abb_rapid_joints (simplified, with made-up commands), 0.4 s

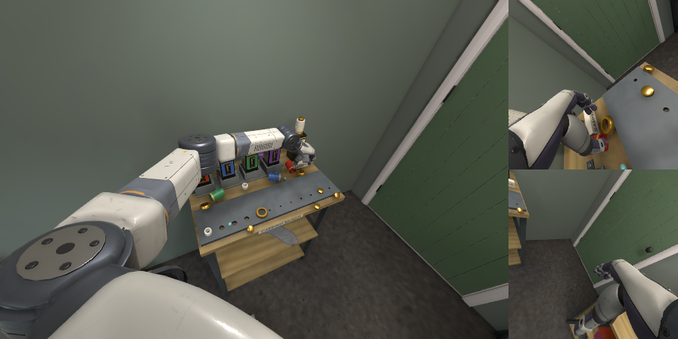R joints -1 142 -33 122 -31 7 162, 427 -456 270, 0 0 -100, 100 0 0, 96, tips 15 -12 123, 21 106 124, 4 106 125, -13 107 122, -28 104 102. L joints 72 29 -82 58 72 -39 -3, 752 181 87, 13 7 -99, -84 54 -7, 56, tips 15 -11 125, 24 -82 125, 7 -82 125, -10 -40 66, -21 -39 59. Torso joints 726. Base. Head 32 44. Camera 120 43 641, 61 38 -69, 53 -85 0
T_ROB_R: MoveAbsJ [-1.4,142.0,-33.4,122.1,-31.1,7.0,162.1], v10, fine, tool0;
T_ROB_R: g_MoveTo 96.0;
T_ROB_R: Set_thumb [14.9,-12.0,123.1];
T_ROB_R: Set_index [21.1,105.6,124.2];
T_ROB_R: Set_middle [3.9,106.3,125.3];
T_ROB_R: Set_ring [-12.6,106.7,121.6];
T_ROB_R: Set_little [-28.1,104.4,102.2];
T_ROB_L: MoveAbsJ [71.7,28.8,-82.2,57.8,71.6,-39.3,-3.3], v10, fine, tool0;
T_ROB_L: g_MoveTo 56.0;
T_ROB_L: Set_thumb [14.6,-11.4,124.7];
T_ROB_L: Set_index [23.9,-82.3,125.2];
T_ROB_L: Set_middle [6.5,-82.4,125.2];
T_ROB_L: Set_ring [-10.3,-39.9,66.1];
T_ROB_L: Set_little [-21.0,-38.7,59.3];
Set_torso [725.8];
Set_base [0.0,0.0,0.0];
Set_head [32.0,44.0];

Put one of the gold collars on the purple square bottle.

T_ROB_R: MoveAbsJ [-1.3,141.9,-33.4,122.1,-31.1,7.0,162.0], v10, fine, tool0;
T_ROB_L: MoveAbsJ [70.0,23.5,-80.5,47.0,75.8,-36.5,-12.8], v150, fine, tool0;
T_ROB_L: g_MoveTo 55.8;
T_ROB_L: Set_thumb [14.6,-11.5,124.7];
T_ROB_L: Set_index [24.2,-81.8,125.5];
T_ROB_L: Set_ring [-10.4,-40.1,66.1];
T_ROB_L: Set_little [-21.2,-38.6,59.3];
